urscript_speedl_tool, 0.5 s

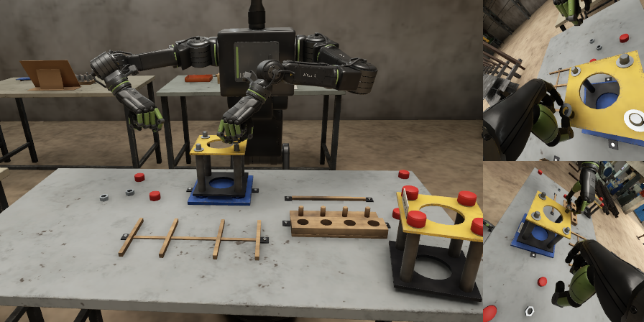R -295 353 1069, 0 100 0, 92 0 -38, 24, tips 17 20 107, 16 74 108, 6 43 74, -10 40 66, -21 39 59. L -25 374 1012, 0 100 0, 88 0 47, 14, tips 17 -27 107, 17 -65 108, 6 -45 65, -10 -42 58, -22 -41 53. Base. Camera 1359, -1 39 92, 100 3 0

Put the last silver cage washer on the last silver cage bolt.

speedl(in_tool([0.000, -0.001, 0.000, 0.00, 0.00, 0.00]), a=5) # right
rq_move(190) # right
set_thumb([0.000, 0.000, 0.000]) # right
set_index([0.000, 0.000, 0.000]) # right
set_middle([0.000, 0.000, 0.000]) # right
set_ring([0.000, 0.000, 0.000]) # right
set_little([0.000, 0.000, 0.000]) # right
speedl(in_tool([-0.004, 0.000, 0.009, 0.00, 0.00, 0.00]), a=5) # left
rq_move(255) # left
set_thumb([0.000, 0.000, 0.000]) # left
set_index([0.000, 0.000, 0.000]) # left
set_middle([0.000, 0.000, 0.000]) # left
set_ring([0.000, 0.000, 0.000]) # left
set_little([0.000, 0.000, 0.000]) # left
set_base([0.000, 0.000, 0.000])
